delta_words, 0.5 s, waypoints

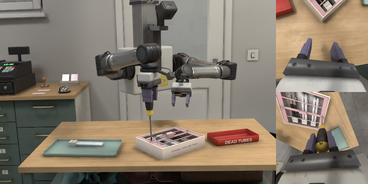R 38 271 1239, 0 100 0, -51 0 -86, 31. L 194 370 1553, -19 76 -62, -96 -1 28, 56. Base. Camera 496, -1 19 98, 100 3 0

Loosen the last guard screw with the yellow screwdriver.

R right 2 cw 60 close 10 L right 0 B500500500
